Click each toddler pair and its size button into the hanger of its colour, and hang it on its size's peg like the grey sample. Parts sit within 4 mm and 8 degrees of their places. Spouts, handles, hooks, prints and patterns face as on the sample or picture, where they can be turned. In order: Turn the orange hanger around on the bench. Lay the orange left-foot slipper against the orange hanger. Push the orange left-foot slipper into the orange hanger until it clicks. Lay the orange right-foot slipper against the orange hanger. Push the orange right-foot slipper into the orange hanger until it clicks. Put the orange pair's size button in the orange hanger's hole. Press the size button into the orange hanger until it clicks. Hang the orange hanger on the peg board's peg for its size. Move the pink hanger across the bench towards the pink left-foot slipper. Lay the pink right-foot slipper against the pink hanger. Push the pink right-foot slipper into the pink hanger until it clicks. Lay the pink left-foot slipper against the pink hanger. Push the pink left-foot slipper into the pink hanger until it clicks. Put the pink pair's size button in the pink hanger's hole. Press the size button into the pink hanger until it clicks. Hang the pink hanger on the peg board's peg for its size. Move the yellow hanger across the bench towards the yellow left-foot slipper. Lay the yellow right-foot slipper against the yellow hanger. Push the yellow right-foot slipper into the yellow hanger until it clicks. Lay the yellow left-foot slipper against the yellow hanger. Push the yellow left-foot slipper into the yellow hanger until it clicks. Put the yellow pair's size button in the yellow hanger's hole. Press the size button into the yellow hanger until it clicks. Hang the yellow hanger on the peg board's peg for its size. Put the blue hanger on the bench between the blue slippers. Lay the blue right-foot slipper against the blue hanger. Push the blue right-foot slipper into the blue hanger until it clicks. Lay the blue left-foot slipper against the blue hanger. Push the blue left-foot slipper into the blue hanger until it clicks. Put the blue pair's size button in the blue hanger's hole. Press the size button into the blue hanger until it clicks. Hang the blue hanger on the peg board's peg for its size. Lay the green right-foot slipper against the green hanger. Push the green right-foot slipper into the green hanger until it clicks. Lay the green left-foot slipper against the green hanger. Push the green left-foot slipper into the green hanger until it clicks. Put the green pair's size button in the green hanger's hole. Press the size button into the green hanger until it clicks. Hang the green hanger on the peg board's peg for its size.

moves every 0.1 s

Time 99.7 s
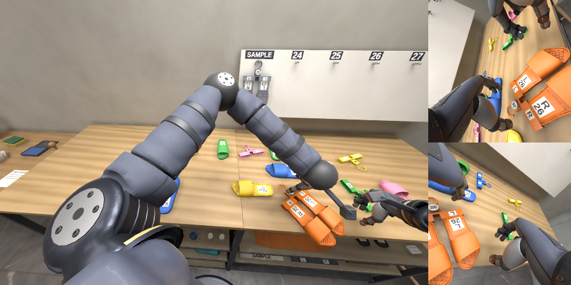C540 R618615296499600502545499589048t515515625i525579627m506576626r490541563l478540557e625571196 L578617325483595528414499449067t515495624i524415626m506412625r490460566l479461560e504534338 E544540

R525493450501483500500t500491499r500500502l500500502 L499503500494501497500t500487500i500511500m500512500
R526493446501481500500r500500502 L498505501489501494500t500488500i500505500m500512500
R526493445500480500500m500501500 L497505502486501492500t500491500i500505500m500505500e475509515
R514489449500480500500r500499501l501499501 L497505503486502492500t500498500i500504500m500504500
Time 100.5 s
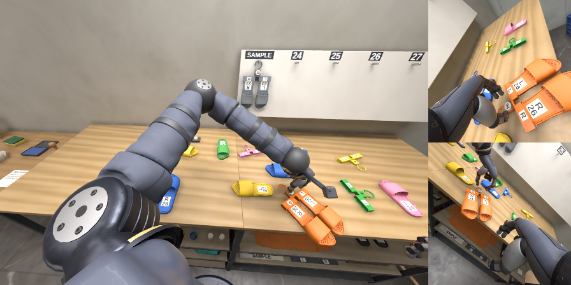C540 R619605260499600503495497600060t515509624i524584625m506584625r490540566l479539559e618562156 L578620325498600503412499452037t515479624i524427625m506427625r490460566l479461559e491540346 E544540

R474492500499494500500 Li500499500
R485496500499497501500
R493498500 Ll500501500
hold
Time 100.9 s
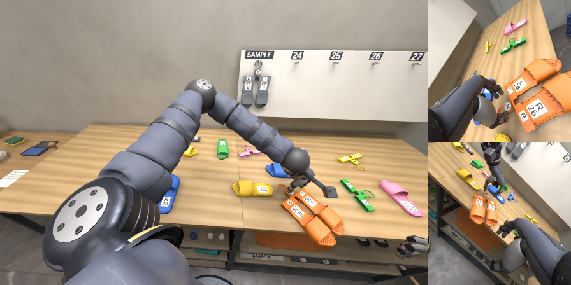C540 R613603260499600502491498600060t515509624i524584625m506584625r490540566l479539559e618561156 L578620325497600503412499452039t515480625i524426625m506426625r490460566l478461560e491540346 E544540

hold
hold
L499509501
L498518502
L498523502
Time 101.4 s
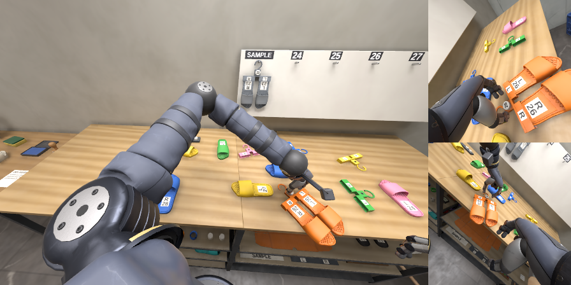C540 R613603260499600502491498600060t515509624i524584625m506584625r490540566l479539559e618562156 L577624325497600503412499452039t515480625i524426625m506426625r490460566l478461560e491543346 E544540

L499523501e505513500
L499519500e504510500
R500500500 L499512500e502507500
L500506500
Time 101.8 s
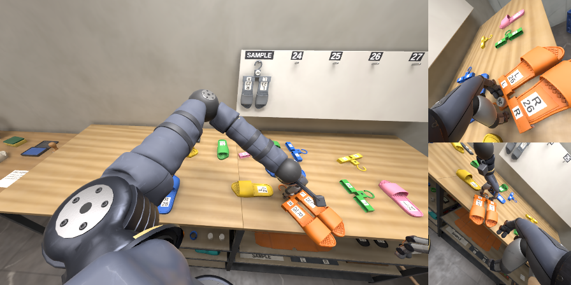C540 R613604260499600502491498600060t515509624i524584625m506584625r490540566l479539559e618562156 L577632325497600503412499452039t515480625i524426625m506426625r490460566l478461560e492547346 E544540

hold
hold
Li500499501
Lt500495500i500503501m500504500
Li500504500m500505500
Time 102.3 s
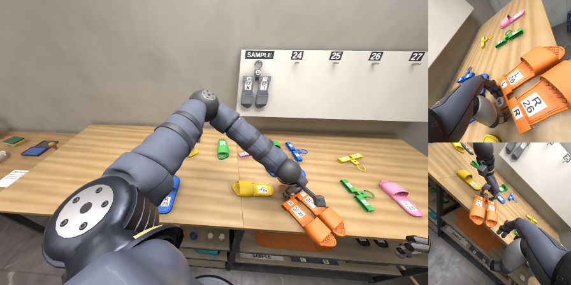C540 R613603260499600502491498600060t515509624i524584625m506584625r490540566l479539559e618562156 L577632326498600503412500452037t515479625i523427626m506427625r490460566l478461560e492547346 E544540

Lt500495500i500505500m500505500
Lt500495500i500506500m500505500
Lt500495500m500505500
Lt500495500i500507500m500505500
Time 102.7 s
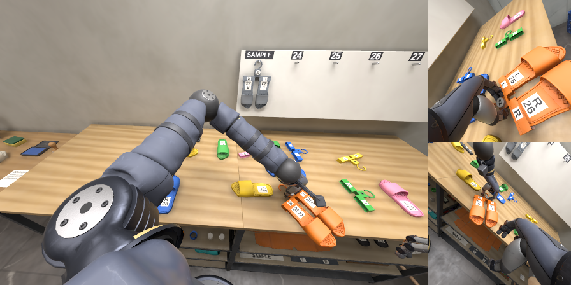C540 R613603260499600502491498600060t515509624i524584625m506584625r490540566l479539559e618562156 L577632326498600503412500452027t515474625i523431626m506433626r490460566l478461560e492547346 E544540

L498502499499500501500t500501500i500507500m500500499
Li500508499m500500499
Lt500491498i500505498m500505498
Lt501476493i499510497m500511497r501499498l501499498
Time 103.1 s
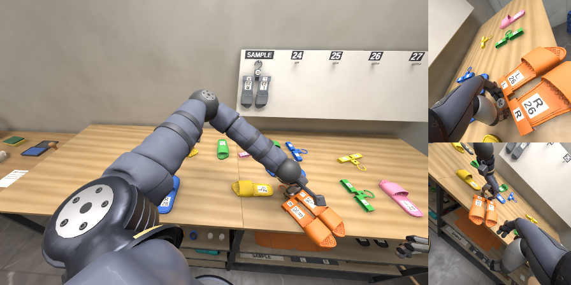C540 R613603260499600502491498600060t515509624i524584625m506584625r490540566l479539559e618562156 L577632326498600503413499451024t515474625i524435626m506435625r490460566l478461560e492547346 E544540

Lt503464486i498515494m500516494r501500497
Lt504463484i497518494m499517493l501500497
L499500500r500500497l501500497
L500493500t504465485m499518492r500500497
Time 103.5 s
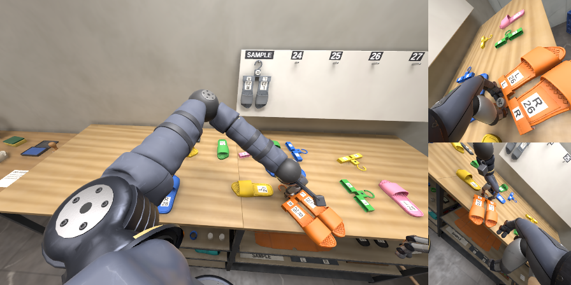C540 R613603260499600502491498600060t515509624i524584625m506584625r490540566l479539559e618562156 L577632325498600503412499452022t515471624i523434626m506435625r491460562l479461556e492547346 E544540

L500483500r500500497l500500498
L500470500i498519493r500500497l500500498
L498461501e492474498
Re500496499 L491454505502500502500r499499497l500499498e486467498
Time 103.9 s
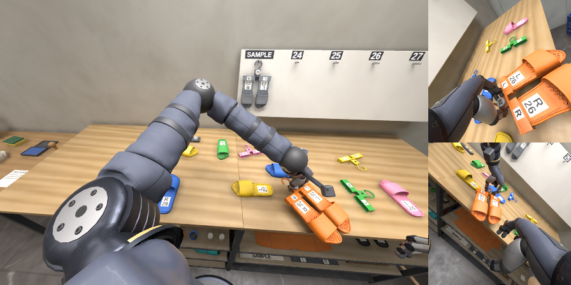C540 R613603260499600502491498600060t515509624i524584625m506584625r490540566l479539559e618561156 L576618326497600503412499452022t516472624i524435626m507435625r491460559l479460554e490540346 E544540

L481452512505499504500e479466498
L469459521507499506500e470470499
L460468527509498508500r500499499l500499498e465476500
L457472530510498509500e464480499
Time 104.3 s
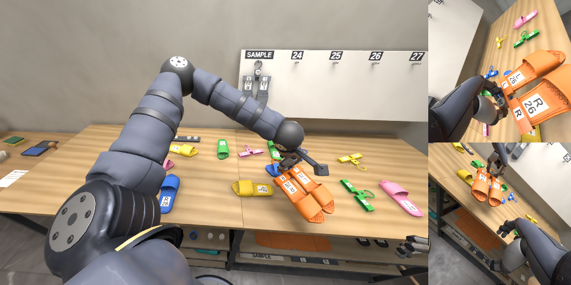C540 R613603260499600502491498600060t515509624i524584625m506584625r490540566l479539559e618561156 L562601336488598515414497449022t516472624i524435626m507435625r490459557l478459552e478527346 E544540

L457473530511498509500e464482498
L457474529512498510500i498518494r500499499e466484496
L456474529512498510500e467485494
L457474530513498510500e467490495
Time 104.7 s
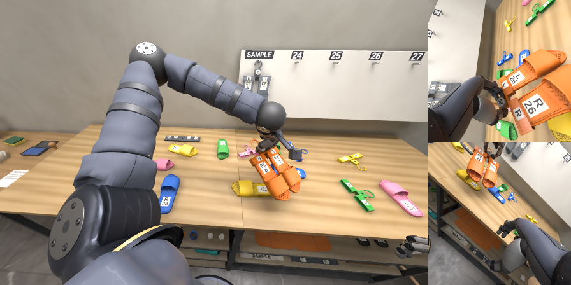C540 R613603260499600502491498600060t515509624i524584625m506584625r490540566l479539559e618561156 L543589349474591531416494446022t516472624i525435626m507435625r490458556l478459551e462520344 E544540

L457474530514498510500e467502499
L456475531514497511500e467506499
L457475531513497510500e466509498
L457474530513498510500e465514498
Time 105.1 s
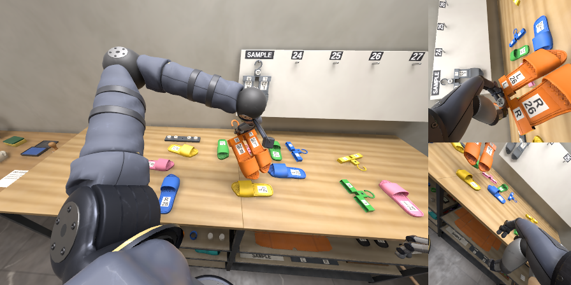C540 R613603260499600502491498600060t515509624i524584625m506584625r490540566l479539559e618561156 L523578363460579547419494442022t516472624i525435626m507435625r490458556l478459551e447522343 E544540

L456474530513498509500e464512495
L457475530512499508500e464514493
L459475529510499508500e465521494
L463478525508499507500e470521494
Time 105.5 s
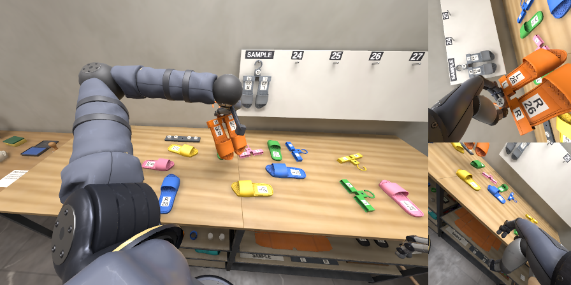C540 R613603260499600502491498600060t515509624i524584625m506584625r490540566l479539559e618561156 L505566376451565558420494440022t516472624i525435626m507435625r490458556l478459551e431529341 E544540

L469482521507499505500e475516493
L478487516505499503500e482510494
L486491510503499502500
L493495505
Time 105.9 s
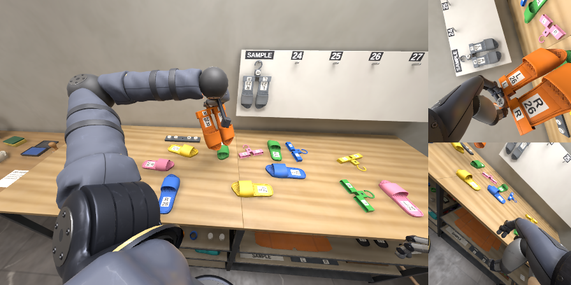C540 R613604260499600502491498600060t515509624i524584625m506584625r490540566l479539559e618561156 L496561383447559562421494438022t516472624i525435626m507435625r490458556l478459551e423535338 E544540

hold
hold
hold
B500500498
B500500490
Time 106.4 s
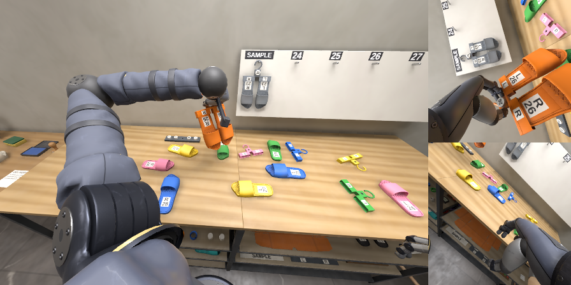C540 R613604260499600502491498600060t515509624i524584625m506584625r490540566l479539559e618561156 L495561383447559562421494438022t516472624i525435626m507435625r490458556l478459551e422535338 E544540

B500500479
R501500499 L502499499t505465485r500499499 B500500467
B500500457
R501500498 B500500448
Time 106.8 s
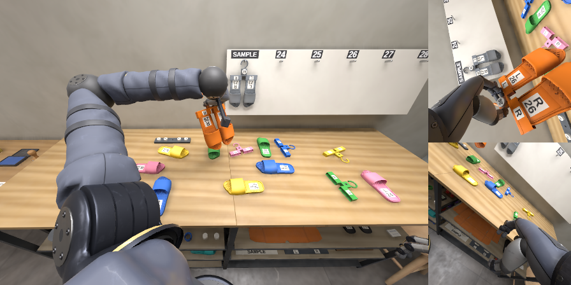C540 R613604260499600502491498600060t515509624i524584625m506584625r490540566l479539559e618561156 L496561383447559562421494438022t517472624i525435626m507435625r490457556l478459551e422535338 E544540

B500500441
L501500499 B500500434
R500500499 B500500429
L501499500500501500500 B500500425
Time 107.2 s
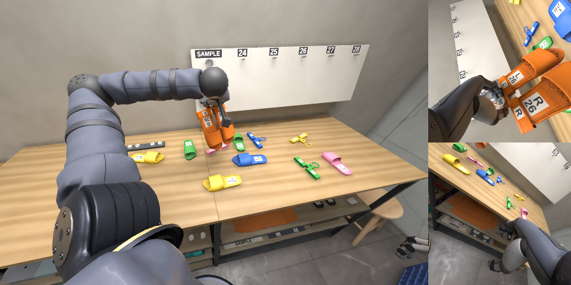C540 R613604260499600502491498600060t515509624i524584625m506584625r490540566l479539559e618561156 L496562383447559562421494438022t517472625i525435626m507435625r490457556l478459551e423535338 E544540

B500500422
L500499499 B500500421
B500500421
B500500424
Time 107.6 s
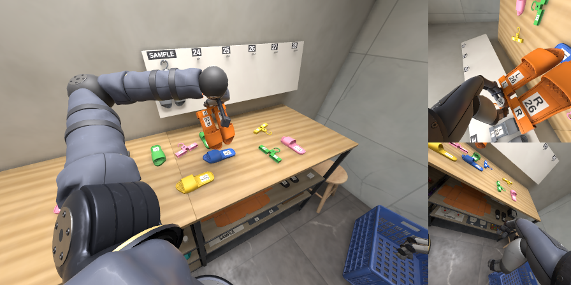C540 R613604260499600502491498600060t515509624i524584625m506584625r490540566l479539559e618561156 L496561383448559562421494439022t517472625i525435626m507435625r490457556l478459551e422535338 E544540

B500500428
B500500433
L499500500 B500500439
B500500447
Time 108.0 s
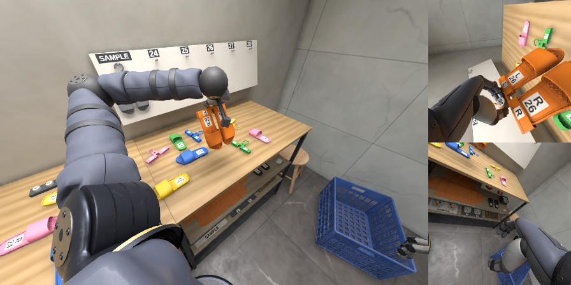C540 R613604260499600502491498600060t515509624i524584625m506584625r490540566l479539559e618561156 L496561383448559562421494439022t517472625i525435626m507435625r490457556l478459551e422535338 E544540

B500500457
R499500501 L498500500 B500500467
B500500477
B500500488
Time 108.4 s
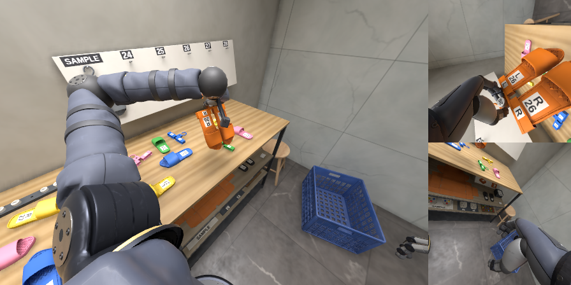C540 R613604260499600502491498600060t515509624i524584625m506584625r490540566l479539559e618561156 L496561383448558562421494439022t517472625i525435626m507435625r490457556l478459551e422535338 E544540

R499499501 L498499500 B504500496
B515500500
B530500501
L504503504500499500500 B544500501
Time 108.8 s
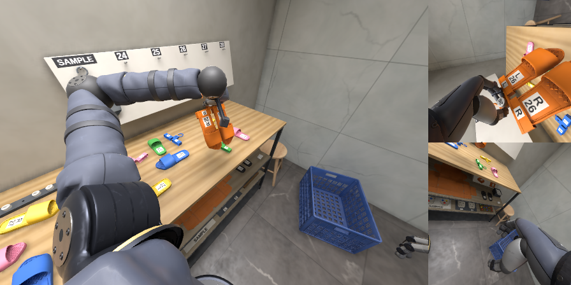C540 R613603260499600502491498600060t515509624i524584625m506584625r490540566l479539559e620561157 L496561383448559562421495439022t517472625i525435626m507435625r490457556l478459551e423536340 E544540

B553500501
Lt502465485m498518491 B555500500
B552500500
R498499498 B545500500
